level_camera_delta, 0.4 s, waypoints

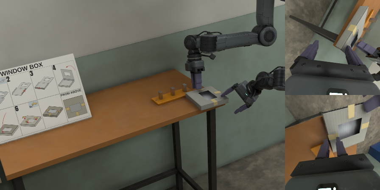R 178 866 1757, 1 95 -31, 36 -29 -89, 25. L 318 912 1654, -64 66 40, -56 -75 35, 87. Base. Camera 1709, -4 45 89, 100 9 0

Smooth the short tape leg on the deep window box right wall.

R500508499500500500500 L502504500499500498499 B500500500
